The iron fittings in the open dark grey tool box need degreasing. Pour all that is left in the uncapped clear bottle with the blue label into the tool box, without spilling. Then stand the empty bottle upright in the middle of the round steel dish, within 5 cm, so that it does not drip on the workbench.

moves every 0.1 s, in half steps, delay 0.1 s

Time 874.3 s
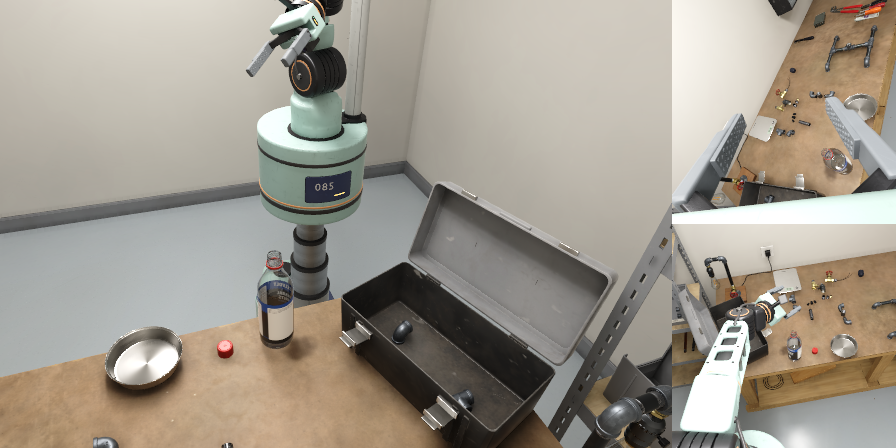C535 R475561456461540417426540554080e480502592

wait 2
R498500502500502498500
R494502502500504494500
R490504504498506490500
R486506503499510486500
R480506505497514482500
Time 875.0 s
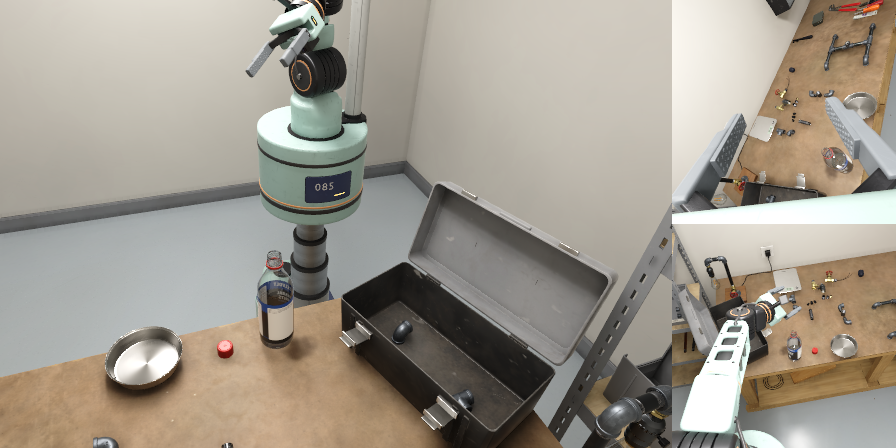C535 R474561456461541418428542555080e480502592

R476508507497518478500
R470510509495522472500
R468514511495524468500
R463516512494528464500e492500498
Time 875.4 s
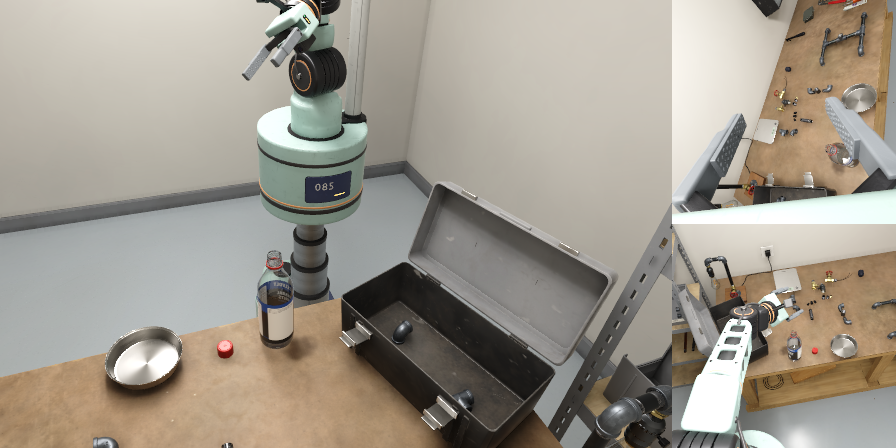C535 R471562457458545421439551561080e480502592

R461520512494532460500e492500496
R457520514492536454500e492502496
R455524518492540450500e494502496
R455524520490544446500e494502498
